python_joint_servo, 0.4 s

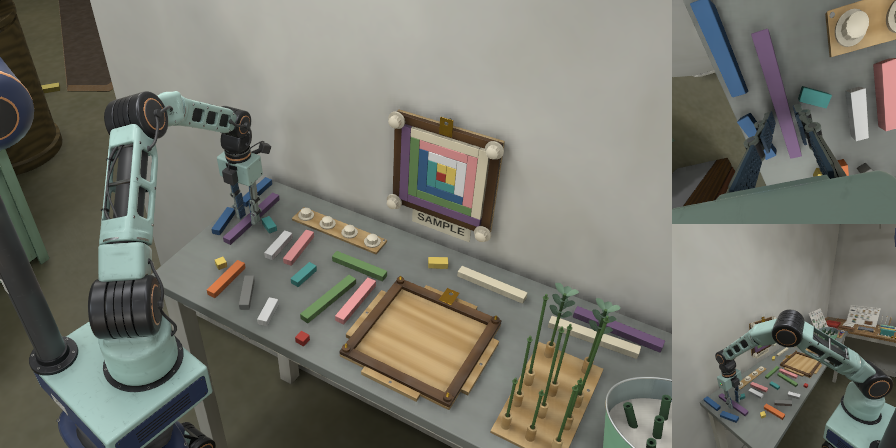R joints -47 53 -26 79 25 54 4, 539 298 36, 1 -1 -100, 19 -98 1, 35. Torso joints 379. Base. Camera -318 -863 1205, 54 53 -65, 68 -73 -3
arm.servo_j([-0.818, 0.921, -0.459, 1.384, 0.434, 0.938, 0.073])
arm.gripper.move(0.035)
torso.move(0.379)
base.move(0.000, 0.000, 0.000)

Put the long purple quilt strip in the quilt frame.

arm.servo_j([-0.816, 0.928, -0.455, 1.383, 0.436, 0.931, 0.072])
arm.gripper.move(0.015)
